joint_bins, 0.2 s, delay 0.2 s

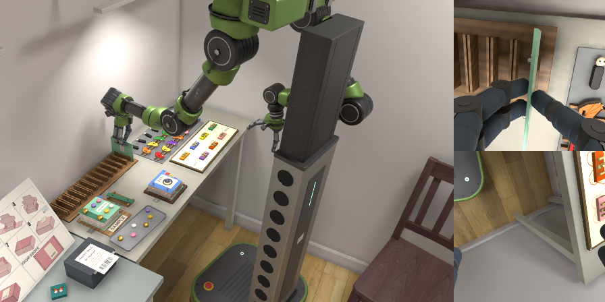R joints 0 -48 132 0 -100 0, 190 -221 129, 41 0 -91, 91 0 41, 126, tips 0 -75 146, 12 74 147, -12 74 147. L joints 2 25 62 34 -79 96, 628 199 101, 1 11 -99, 23 -97 -11, 0, tips 0 9 146, 12 -8 147, -12 -8 148. Torso joints 773. Base. Camera -586 1140 1179, 47 -66 -59, -78 -62 8

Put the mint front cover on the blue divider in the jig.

128 128 128 128 128 128 255 128 128 128 128 128 128 128 128 128 127 125 144 125 117 136 0 128 127 128 128 129 128 128 130 128 128 128 128 128
